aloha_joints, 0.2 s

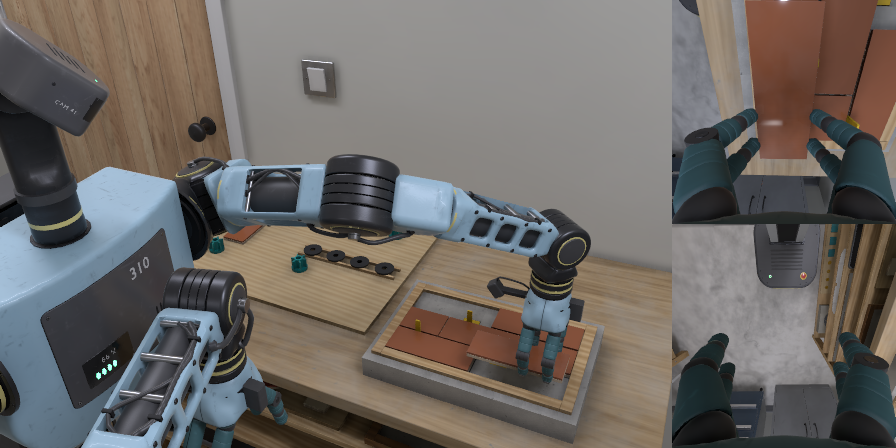R joints 91 23 -80 128 98 -98 15, 285 -21 211, 0 0 -100, 0 100 0, 112, tips 19 -66 131, 19 66 131, -19 66 131, -19 -66 131. L joints 108 -9 131 70 -123 -64 -135, 548 400 100, -1 -1 -100, -1 100 -1, 52, tips 19 34 131, 19 -34 131, -19 -35 131, -19 34 131. Torso joints 748. Base. Camera 676 -406 832, -44 73 -52, 88 47 -7
[1.887, -0.154, 2.284, 1.216, -2.155, -1.122, -2.363, 0.47, 0.019, 0.034, 0.131, 0.019, -0.034, 0.131, -0.019, -0.035, 0.131, -0.019, 0.034, 0.131, 1.596, 0.407, -1.389, 2.233, 1.706, -1.708, 0.266, 1.00, 0.019, -0.066, 0.131, 0.019, 0.066, 0.131, -0.019, 0.066, 0.131, -0.019, -0.066, 0.131, 0.748, 0.000, 0.000, 0.000]

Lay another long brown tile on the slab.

[1.881, -0.148, 2.284, 1.200, -2.153, -1.123, -2.368, 0.33, 0.019, 0.019, 0.128, 0.019, -0.009, 0.125, -0.019, -0.010, 0.125, -0.019, 0.009, 0.125, 1.596, 0.407, -1.389, 2.235, 1.707, -1.708, 0.267, 1.00, 0.019, -0.066, 0.131, 0.019, 0.066, 0.131, -0.019, 0.066, 0.131, -0.019, -0.066, 0.131, 0.748, 0.000, 0.000, 0.000]
